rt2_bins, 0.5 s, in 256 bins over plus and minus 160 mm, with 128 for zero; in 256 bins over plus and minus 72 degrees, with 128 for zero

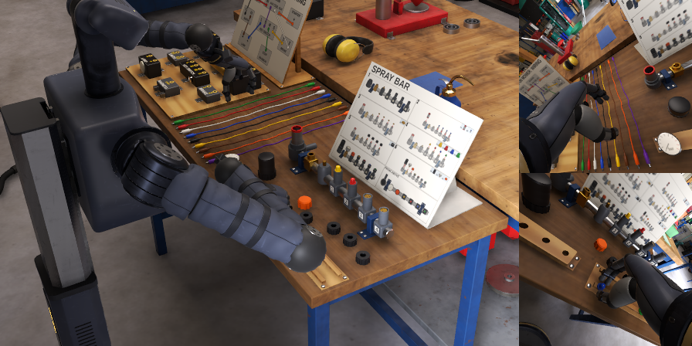R 403 -43 887, 4 0 -100, 100 1 4, 17, tips 15 30 124, 24 63 126, 7 62 126, -10 40 66, -21 39 60. L 496 327 1062, 0 0 -100, -98 -18 0, 60, tips 15 -9 124, 24 -84 125, 6 -85 126, -10 -40 66, -21 -39 60. Base. Camera -232 -1348 1985, 35 76 -55, 89 -45 -5

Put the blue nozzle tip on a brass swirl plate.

0 128 128 128 128 128 128 255 128 130 128 128 120 127 128 124 127 128 128 128 128 128 128 128 128 128 128 128 128 95 128 128 128 128 128 128 128 128 128 128 128 128 128 128 128 128 128 128
